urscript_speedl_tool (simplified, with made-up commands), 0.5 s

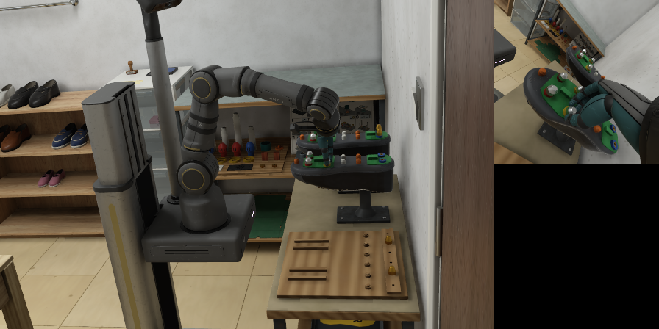R 151 600 1445, 0 100 0, 24 0 97, 14, tips 13 26 105, 20 53 105, 5 52 106. Base. Camera 790, -4 38 92, 99 11 0

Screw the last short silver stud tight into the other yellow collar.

speedl(in_tool([0.001, 0.002, 0.000, 0.00, 0.00, 1.52]), a=5)
rq_move(255)
set_thumb([0.002, 0.014, -0.005])
set_index([0.000, 0.000, -0.001])
set_middle([0.000, -0.001, -0.003])
set_base([0.000, 0.000, 0.000])
